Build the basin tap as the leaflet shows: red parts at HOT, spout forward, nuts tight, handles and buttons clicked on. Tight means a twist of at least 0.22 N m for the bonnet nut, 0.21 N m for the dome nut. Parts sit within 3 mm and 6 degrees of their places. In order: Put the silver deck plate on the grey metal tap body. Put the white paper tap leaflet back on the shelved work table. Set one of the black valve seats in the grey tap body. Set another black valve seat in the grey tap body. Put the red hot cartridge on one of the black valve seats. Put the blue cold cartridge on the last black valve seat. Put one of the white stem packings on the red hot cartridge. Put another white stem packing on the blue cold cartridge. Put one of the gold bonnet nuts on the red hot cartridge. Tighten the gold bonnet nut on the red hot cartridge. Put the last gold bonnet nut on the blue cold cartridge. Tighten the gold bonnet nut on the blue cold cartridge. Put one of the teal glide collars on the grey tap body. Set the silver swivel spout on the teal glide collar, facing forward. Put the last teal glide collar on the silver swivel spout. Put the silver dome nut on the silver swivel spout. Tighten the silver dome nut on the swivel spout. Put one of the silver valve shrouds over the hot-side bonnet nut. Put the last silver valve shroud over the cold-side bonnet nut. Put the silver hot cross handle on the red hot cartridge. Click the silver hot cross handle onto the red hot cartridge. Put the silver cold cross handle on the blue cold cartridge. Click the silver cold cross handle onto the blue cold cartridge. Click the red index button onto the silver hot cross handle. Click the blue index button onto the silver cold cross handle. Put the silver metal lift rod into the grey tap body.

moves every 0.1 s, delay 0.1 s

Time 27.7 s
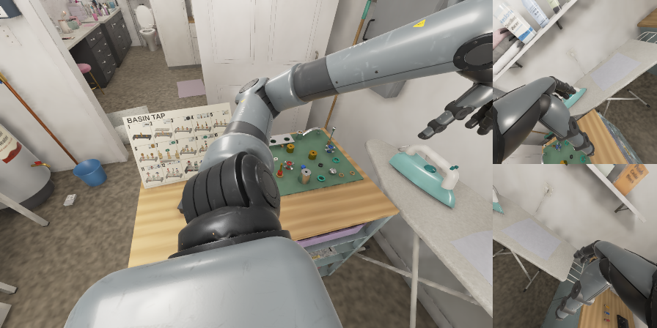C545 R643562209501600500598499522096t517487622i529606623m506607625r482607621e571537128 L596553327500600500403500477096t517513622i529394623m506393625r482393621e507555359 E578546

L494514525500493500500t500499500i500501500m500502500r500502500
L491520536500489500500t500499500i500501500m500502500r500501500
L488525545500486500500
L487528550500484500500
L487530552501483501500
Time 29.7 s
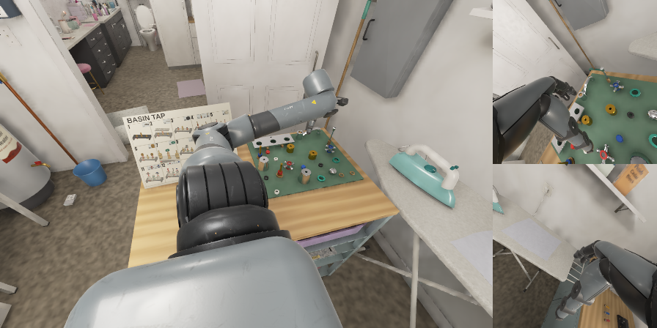C545 R643561209501600500598499522096t517487622i529606623m506607625r482607621e571537128 L561611421499600501475501403095t517509623i529398624m506397625r482398621e478580352 E578546

L468535537501483500500e505508497
L467536536501483500500e508508498
L468536535501483500500e512506499
L468536534501484500500
L471533531501485500500
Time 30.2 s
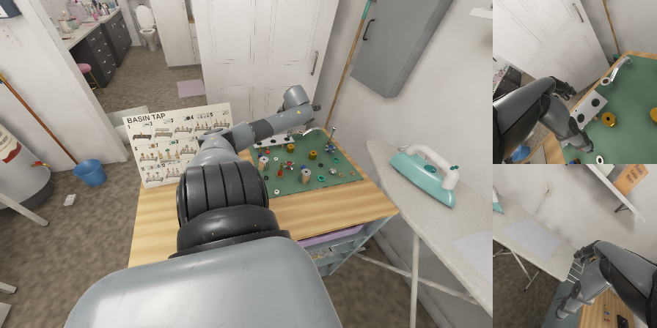C545 R643562209501600500598499522096t517487622i529606623m506607625r482607621e571537128 L543630441499600501505501400095t517509623i529398624m506397625r482398621e481584351 E578546

L477529526501487500500
L487523515501492500500
L496516506
L500508501
hold
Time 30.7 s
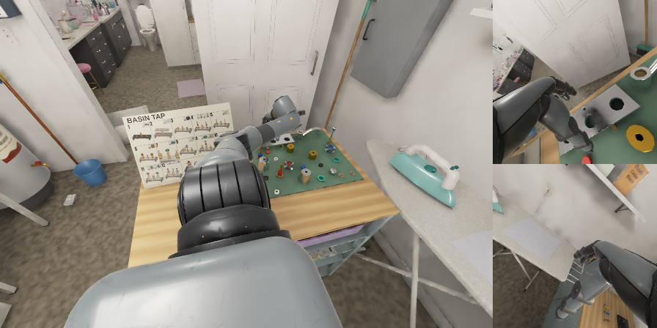C545 R643562209501600500598499522096t517487622i529606623m506607625r482607621e571537128 L532644452499600501523502403095t517509623i529398624m506397625r482398621e491586351 E578546

hold
hold
hold
Le504506497
L501500499e510512493
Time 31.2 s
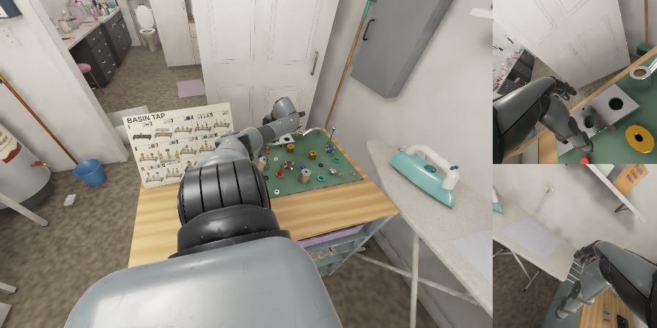C545 R643562209501600500598499522096t517487622i529606623m506607625r482607621e571537128 L532645453499600502523502403095t517509623i529398624m506397625r482398621e491586351 E578546

L501501498e514514491
L502501499500501500500e516513491
L501502499e517512492
L501501499e517510493
Le511505495
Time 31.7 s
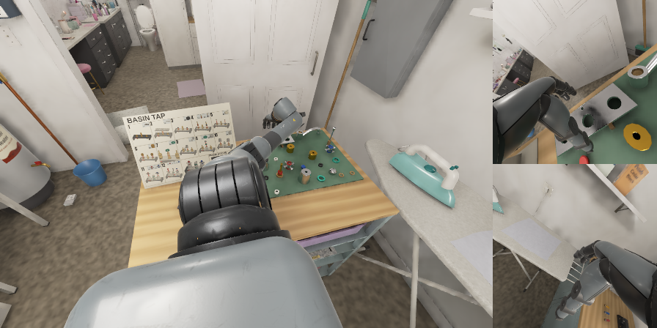C545 R643562209501600500598499522096t517487622i529606623m506607625r482607621e571537128 L532645453499600502523503403095t517509623i529398624m506398625r482398621e498593346 E578546

hold
L500500500500500500500
hold
hold
L500503500t500497501i500501500r500502500
L499508501t500498501m500502500
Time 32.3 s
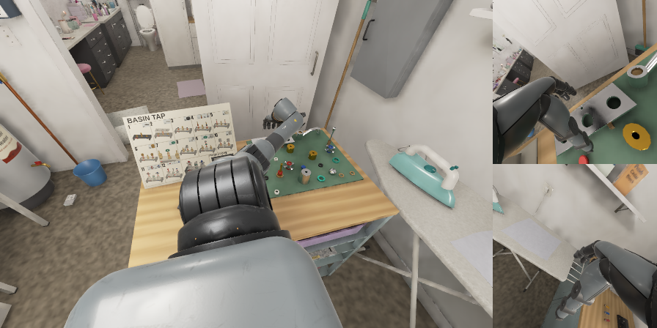C545 R643562209501600500598499522096t517487622i529606623m506607625r482607621e571537128 L532645452499600502523503403095t517509623i529398624m506397625r482398621e501594345 E578546

L498515502501499500500
L498519502
L499520501
L499517501
L500512501
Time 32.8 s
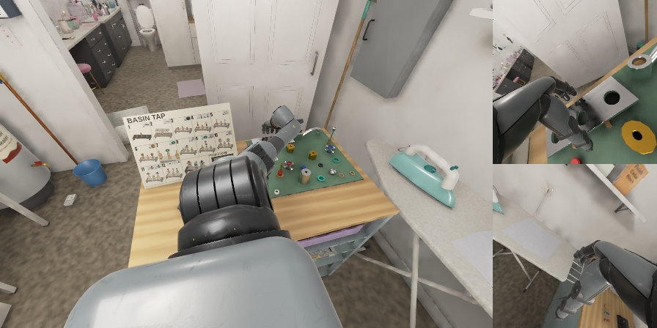C545 R643562209501600500598499522096t517487622i529606623m506607625r482607621e571537128 L531654453499600503524503403091t517507624i529399625m506399625r483400621e504594345 E578546

L500507500
L500503500
hold
L500500500
hold
Lt500497500i500504500m500503500r500503500
Lt500495500i499506500m500505500r500505500
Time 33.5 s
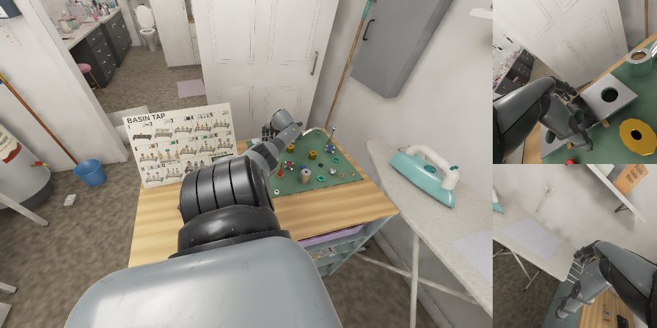C545 R643562209501600500598499522096t517487622i529606623m506607625r482607621e571537128 L531657454499600503523503403091t517507624i529399625m506399625r483400621e506593345 E578546

hold
Lt500496500i499505500m500505500r500505500
Lt500496500i499506500m500505500r500505500
Lt500496500m500505500r500505500
Lt500496500i500500501m500505500r500505500
